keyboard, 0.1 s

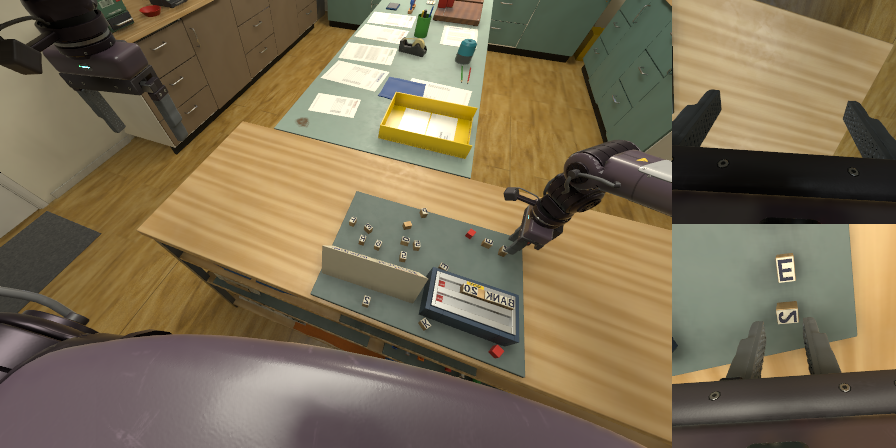R 472 590 329, -1 100 -1, 52 1 85, 33. L -320 265 373, 0 100 0, -98 0 19, 110. Base. Camera 662, 0 83 55, 100 0 0

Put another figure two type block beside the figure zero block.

R> d1 f1
